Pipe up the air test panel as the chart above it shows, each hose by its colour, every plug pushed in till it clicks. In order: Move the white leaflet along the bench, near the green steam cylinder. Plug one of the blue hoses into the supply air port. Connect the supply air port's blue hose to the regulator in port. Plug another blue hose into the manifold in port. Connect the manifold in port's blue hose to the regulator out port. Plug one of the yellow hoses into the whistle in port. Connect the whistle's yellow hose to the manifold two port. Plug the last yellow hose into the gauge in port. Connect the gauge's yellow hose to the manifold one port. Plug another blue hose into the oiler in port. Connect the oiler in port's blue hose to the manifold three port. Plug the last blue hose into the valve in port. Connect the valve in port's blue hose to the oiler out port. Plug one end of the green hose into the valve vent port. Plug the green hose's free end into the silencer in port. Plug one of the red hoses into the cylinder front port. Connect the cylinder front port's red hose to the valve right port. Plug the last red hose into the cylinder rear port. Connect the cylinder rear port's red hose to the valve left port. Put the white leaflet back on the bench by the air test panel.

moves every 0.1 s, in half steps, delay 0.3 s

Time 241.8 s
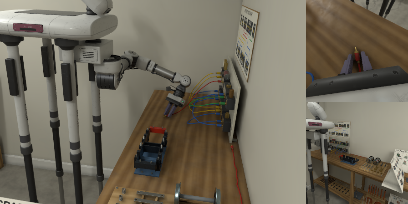C522 R528682640456582463436501577015e470608678

hold
hold
R495496503
R497480502
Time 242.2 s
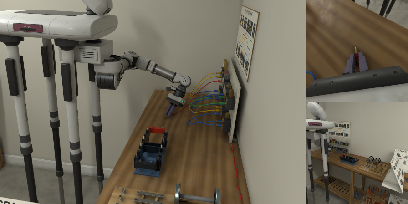C522 R528682640456582463436501577012e470608678

R502458499503496498500
R507446500505490494500e483458500
R514448500511478488500
R523458498517468483500
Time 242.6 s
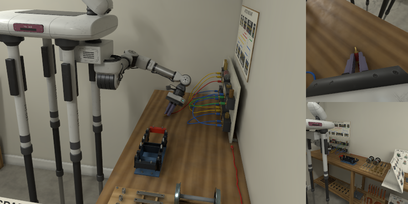C522 R528676640458583464434500575012e468605678

R527462500522462479500
R529462499525460480500
R529462499526458482500
R530462501526458484500
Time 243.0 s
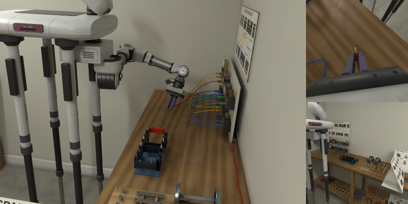C522 R532668640474591467420499560012e462595678

R529458499522456489500e493466490
R529456499515452494500e498482494
R530456498510450498500e504498499
R533454494504450499500e510496498
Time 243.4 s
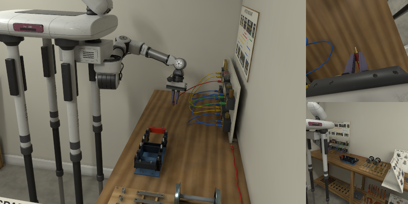C522 R538659639493598480405500532012e458584676

R534454493502450499500e514492495
R535454495502450499500e518500497
R537458493500450500500e521494495
R540460494500448500500e525494494
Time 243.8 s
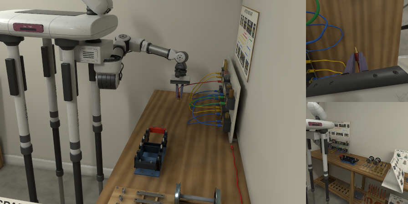C522 R545649639501599484400500495012e460583675

R541460493500448500500e527500496
R543464492500448500500e529492492
R546468492499450498500e531498493
R547472491498450497500e531504495
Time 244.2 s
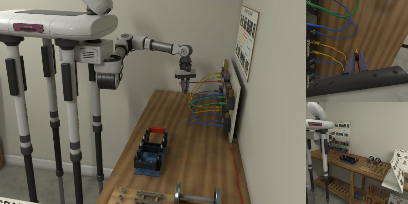C522 R555639637507599486412499453012e465582674

R549478490491450491500
R552482490488452486500
R552488490486456480500
R552494490485458476500
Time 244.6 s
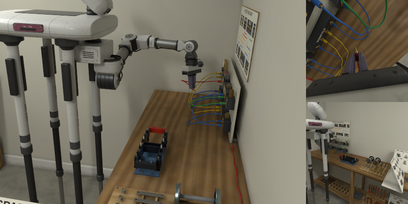C522 R564634635514598486432500427012e471582673

R552500490485458472500
R550506491488460469500
R547510494490462468500
R547510494492466471500
